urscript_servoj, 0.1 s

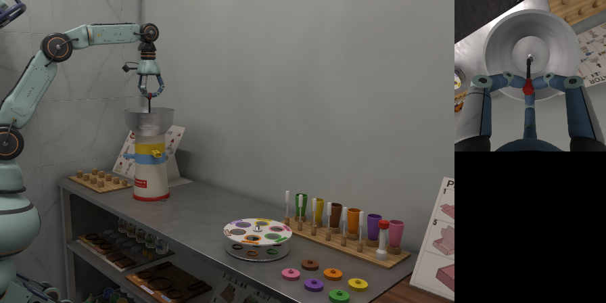R joints 16 15 61 3 94 -50, 482 -128 415, 0 0 -100, 82 57 0, 13, tips 0 -17 132, 10 6 132, -13 7 132. Torso joints 214. Base. Camera -527 -1627 567, 68 70 -20, 72 -69 1
servoj([0.2820, 0.2648, 1.0568, 0.0480, 1.6487, -0.8799])
rq_move(232)
set_thumb([0.000, -0.017, 0.132])
set_index([0.010, 0.006, 0.132])
set_middle([-0.013, 0.007, 0.132])
set_torso([0.214])
set_base([0.000, 0.000, 0.0000])

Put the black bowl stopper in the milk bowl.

servoj([0.2734, 0.2690, 1.0634, 0.0464, 1.6378, -0.8721])
rq_move(255)
set_thumb([0.000, -0.011, 0.128])
set_index([0.007, 0.003, 0.129])
set_middle([-0.008, 0.001, 0.128])
set_base([0.000, 0.000, 0.0001])
